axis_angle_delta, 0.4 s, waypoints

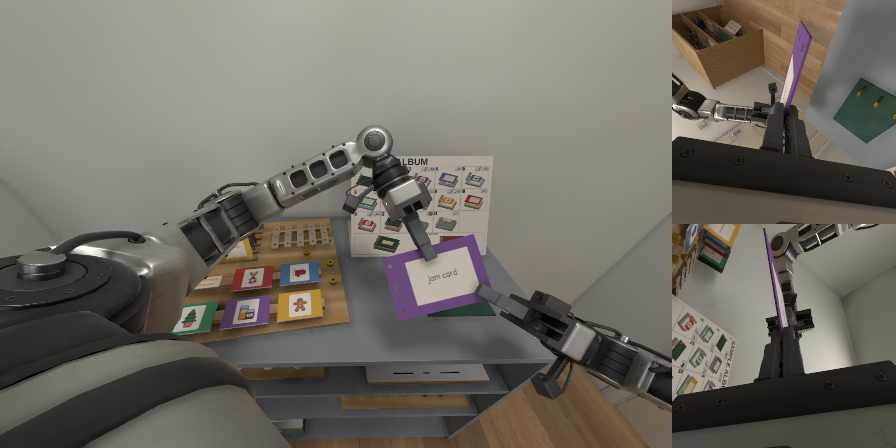R 440 2 190, -22 93 30, -68 -37 63, 1. L 425 100 231, -22 -72 -66, 68 37 -63, 4. Base. Camera 108 53 504, 63 49 -60, 62 -79 0

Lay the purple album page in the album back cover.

right position: 0.0 0.0 0.0; rotation: -0.84 0.19 -0.50 0.1; gripper: 0.0
left position: 0.0 0.3 0.2; gripper: 3.0
